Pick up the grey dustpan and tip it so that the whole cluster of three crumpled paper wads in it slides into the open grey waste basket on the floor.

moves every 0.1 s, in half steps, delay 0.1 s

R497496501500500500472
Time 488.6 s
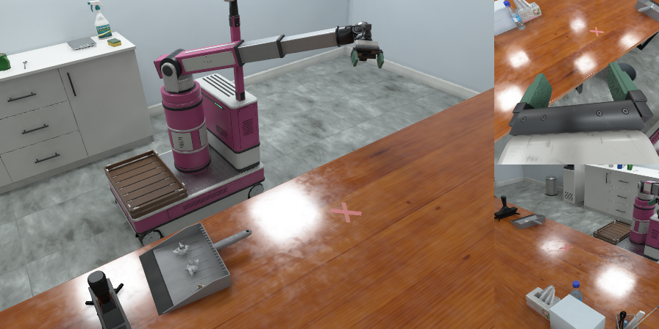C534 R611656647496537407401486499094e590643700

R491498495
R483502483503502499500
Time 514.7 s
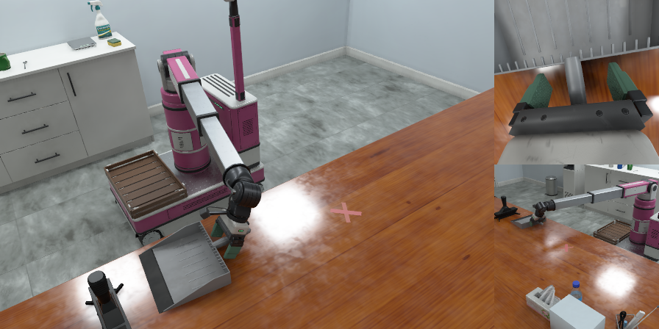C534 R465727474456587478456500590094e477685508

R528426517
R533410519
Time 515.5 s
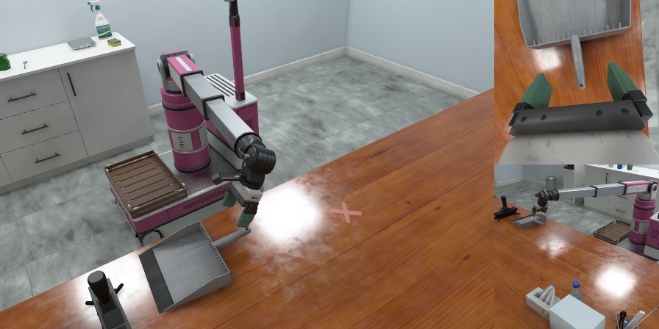C534 R476701479456587478456500590094e488661513

hold
hold
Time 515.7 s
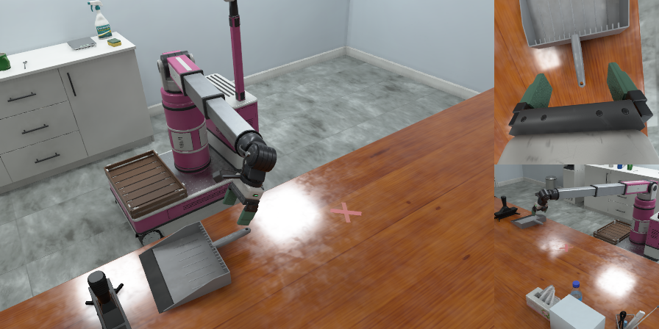C534 R476699479456587478456500590094e488660513

hold
hold
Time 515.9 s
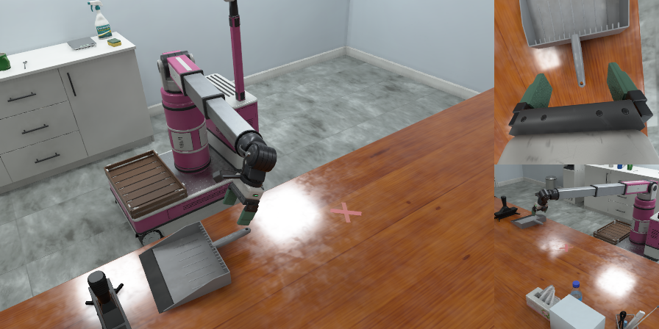C534 R477699479456587478456500590094e488660513

R499496502
hold
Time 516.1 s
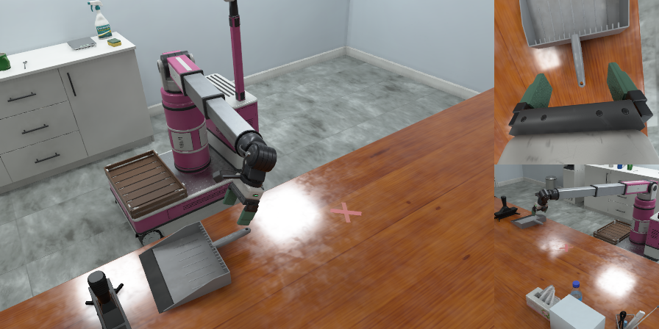C534 R477700479456587478456500590094e488660514

hold
hold
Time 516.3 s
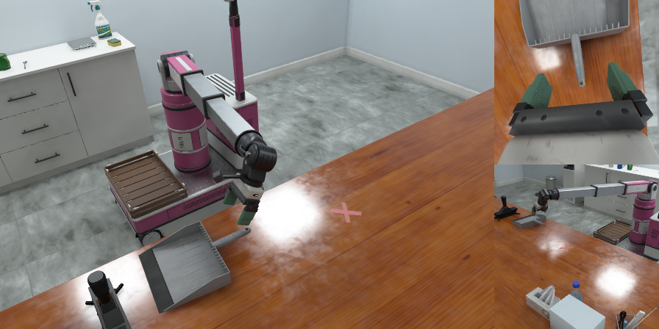C534 R477699480456587478456500590094e488660514

hold
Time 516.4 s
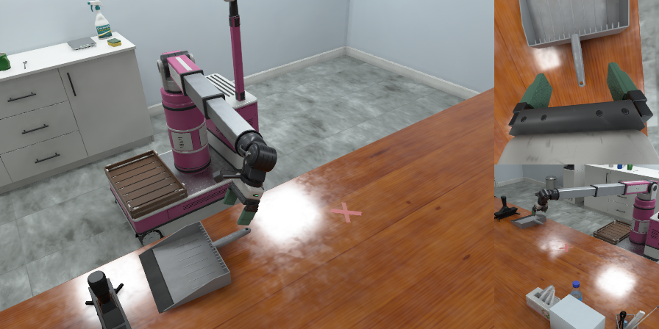C534 R477699480456587478456500590094e488660514

hold
hold
hold
hold
hold
hold
R497496501
done
